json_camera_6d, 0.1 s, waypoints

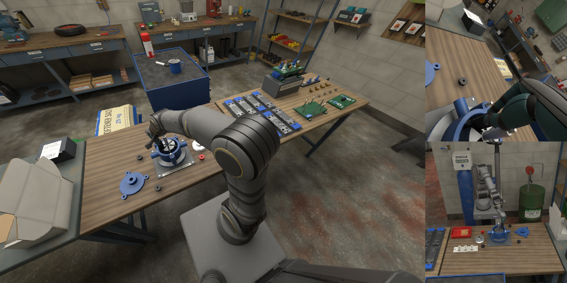R -249 3 635, 0 61 79, -78 -49 38, 0, tips 13 31 105, 14 44 106, 6 37 56. Base. Camera 659, 0 -63 -78
{"arm": {"position": [-0.249, 0.003, 0.635], "rotation": [-0.621, 0.623, -0.476, -0.784, -0.493, 0.377], "gripper": 0.000, "thumb": [0.013, 0.031, 0.105], "index": [0.014, 0.044, 0.106], "middle": [0.006, 0.037, 0.056]}, "base": [0.000, 0.000, 0.000]}

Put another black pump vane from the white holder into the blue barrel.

{"arm": {"position": [-0.249, 0.006, 0.639], "rotation": [-0.621, 0.622, -0.478, -0.784, -0.493, 0.377], "gripper": 0.000, "thumb": [0.014, 0.040, 0.103], "index": [0.015, 0.038, 0.103], "middle": [0.006, 0.037, 0.056]}, "base": [0.000, -0.001, 0.000]}
